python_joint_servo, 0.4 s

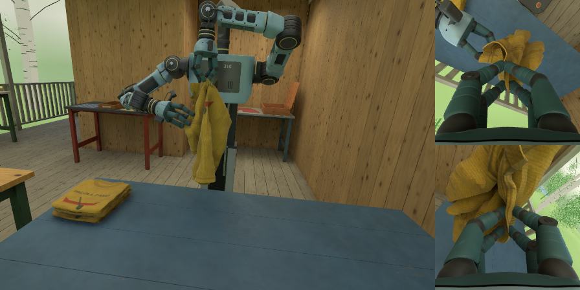R joints 17 53 -30 115 118 -45 -16, 445 -69 367, 20 95 -22, 77 -2 63, 0, tips 19 -3 131, 19 11 131, -19 4 132, -19 -12 131. L joints 121 13 -89 95 113 -94 23, 398 -29 516, 14 0 -99, -50 86 -7, 0, tips 18 1 130, 19 -9 132, -19 -7 132, -19 9 132. Torso joints 846. Base. Camera 1280 122 533, -95 -9 -29, -12 99 6
right.servo_j([0.295, 0.928, -0.516, 2.013, 2.059, -0.780, -0.275])
right.gripper.move(0.000)
right.move_thumb(0.019, -0.003, 0.131)
right.move_index(0.019, 0.011, 0.131)
right.move_middle(-0.019, 0.004, 0.132)
right.move_ring(-0.019, -0.012, 0.131)
left.servo_j([2.112, 0.221, -1.558, 1.649, 1.966, -1.640, 0.406])
left.gripper.move(0.000)
left.move_thumb(0.018, 0.001, 0.130)
left.move_index(0.019, -0.009, 0.132)
left.move_middle(-0.019, -0.007, 0.132)
left.move_ring(-0.019, 0.009, 0.132)
torso.move(0.846)
base.move(0.000, 0.000, 0.000)

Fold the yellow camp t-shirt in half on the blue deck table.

right.servo_j([0.300, 0.923, -0.519, 2.006, 2.057, -0.783, -0.276])
right.move_thumb(0.019, 0.027, 0.107)
right.move_index(0.019, -0.033, 0.093)
right.move_middle(-0.019, -0.039, 0.091)
right.move_ring(-0.019, 0.034, 0.093)
left.servo_j([2.113, 0.221, -1.558, 1.649, 1.966, -1.640, 0.404])
left.move_thumb(0.019, -0.028, 0.108)
left.move_index(0.019, 0.036, 0.092)
left.move_middle(-0.019, 0.036, 0.092)
left.move_ring(-0.019, -0.037, 0.091)
